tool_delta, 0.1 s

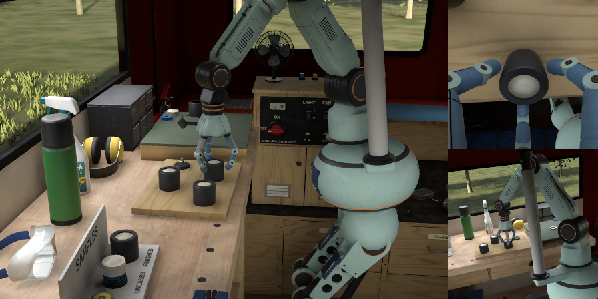R -29 543 1431, 0 100 0, 66 0 75, 63, tips 0 -39 146, 34 20 147, -34 19 146. Base. Camera 609, 0 33 94, 100 0 0

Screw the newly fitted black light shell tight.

R500500500500500460501t500500500i500500500m501500500 B500500500
